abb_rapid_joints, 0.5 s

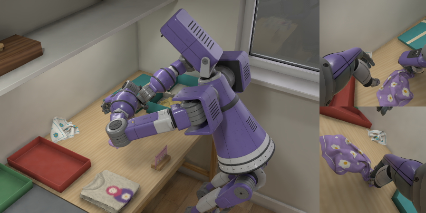R joints 102 33 -108 93 38 -40 62, 560 -54 16, 4 1 -100, 89 46 4, 0, tips 15 37 124, 21 49 125, 7 48 126, -12 47 122. L joints 94 35 -75 111 34 -82 69, 559 65 163, 10 -1 -99, -99 5 -10, 46, tips 15 -16 124, 21 -77 126, 4 -77 125, -13 -78 122. Torso joints 426. Base. Camera -444 1368 1281, 41 -73 -55, -87 -49 0
T_ROB_R: MoveAbsJ [102.1,33.1,-107.6,93.0,37.6,-39.6,61.8], vmax, fine, tool0;
T_ROB_R: g_MoveTo 0.0;
T_ROB_R: Set_thumb [14.9,36.7,124.5];
T_ROB_R: Set_index [21.0,48.8,125.2];
T_ROB_R: Set_middle [6.9,47.6,125.6];
T_ROB_R: Set_ring [-12.5,47.3,121.8];
T_ROB_L: MoveAbsJ [94.2,35.2,-74.6,110.6,33.8,-82.0,69.1], vmax, fine, tool0;
T_ROB_L: g_MoveTo 45.7;
T_ROB_L: Set_thumb [15.1,-16.4,124.2];
T_ROB_L: Set_index [21.0,-77.2,125.7];
T_ROB_L: Set_middle [4.0,-77.1,124.9];
T_ROB_L: Set_ring [-12.7,-78.2,121.8];
Set_torso [425.6];
Set_base [0.0,0.0,0.0];

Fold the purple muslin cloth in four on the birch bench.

T_ROB_R: MoveAbsJ [101.8,32.6,-107.7,92.1,37.9,-39.2,61.5], vmax, fine, tool0;
T_ROB_R: Set_thumb [19.1,69.9,107.8];
T_ROB_R: Set_index [18.8,29.8,115.7];
T_ROB_R: Set_middle [4.7,37.1,119.4];
T_ROB_R: Set_ring [-12.5,47.5,121.8];
T_ROB_L: MoveAbsJ [94.2,35.2,-74.6,110.5,33.9,-81.9,69.0], vmax, fine, tool0;
T_ROB_L: g_MoveTo 46.0;
T_ROB_L: Set_thumb [15.1,-15.4,124.7];
T_ROB_L: Set_index [20.9,-77.8,125.3];
T_ROB_L: Set_middle [4.0,-77.1,124.8];
T_ROB_L: Set_ring [-12.2,-78.3,121.2];
Set_base [-0.1,0.0,0.0];
